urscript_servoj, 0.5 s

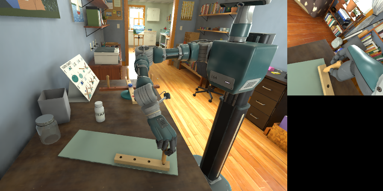R joints 86 20 -102 91 115 -45 -49, 465 131 888, 0 6 -100, -25 97 6, 11, tips 16 34 123, 23 59 124, 6 61 125, -10 41 57, -21 41 52. Torso joints 683. Base. Camera 712 452 1318, -37 -81 -46, -91 40 3
servoj([1.4972, 0.3524, -1.7856, 1.5800, 2.0125, -0.7831, -0.8560])
rq_move(227)
set_thumb([0.016, 0.034, 0.123])
set_index([0.023, 0.059, 0.124])
set_middle([0.006, 0.061, 0.125])
set_ring([-0.010, 0.041, 0.057])
set_little([-0.021, 0.041, 0.052])
set_torso([0.683])
set_base([0.000, 0.000, 0.0000])

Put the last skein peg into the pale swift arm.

servoj([1.5565, 0.6050, -1.7722, 1.7623, 2.0625, -0.8545, -0.9227])
rq_move(255)
set_thumb([0.015, 0.041, 0.121])
set_index([0.023, 0.057, 0.123])
set_middle([0.006, 0.057, 0.124])
set_ring([-0.010, 0.042, 0.056])
set_little([-0.021, 0.042, 0.051])
set_base([0.000, 0.000, 0.0002])
